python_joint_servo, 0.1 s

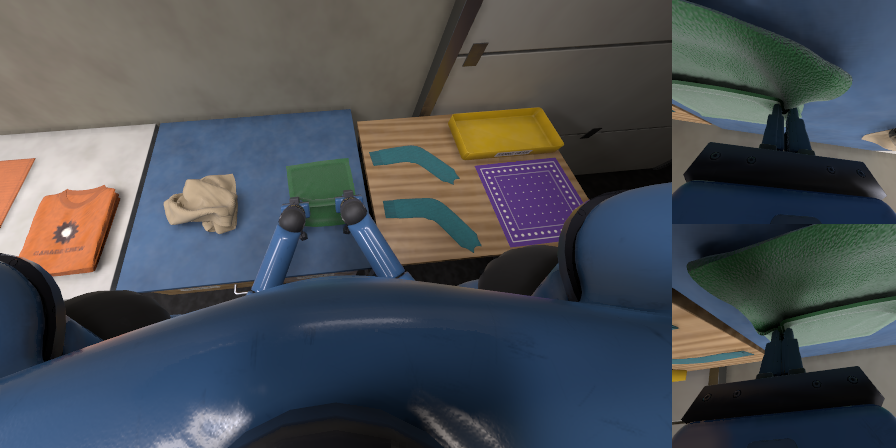R joints -24 -7 103 -18 -59 28, 515 -90 849, 66 0 -75, 0 100 0, 4. L joints -23 -8 103 -18 -58 28, 510 96 842, 66 0 -75, -1 100 0, 9. Torso joints 718. Base. Head -6 67. Camera 88 -6 1620, 38 -4 -92, -11 -99 0
right.servo_j([-0.412, -0.118, 1.800, -0.318, -1.025, 0.483])
right.gripper.move(0.004)
left.servo_j([-0.402, -0.136, 1.798, -0.315, -1.006, 0.489])
left.gripper.move(0.009)
torso.move(0.718)
base.move(0.000, 0.000, 0.000)
head.move(-0.106, 1.174)

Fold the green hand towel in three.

right.servo_j([-0.399, -0.097, 1.812, -0.278, -1.089, 0.448])
right.gripper.move(0.000)
left.servo_j([-0.385, -0.116, 1.818, -0.266, -1.075, 0.437])
left.gripper.move(0.004)
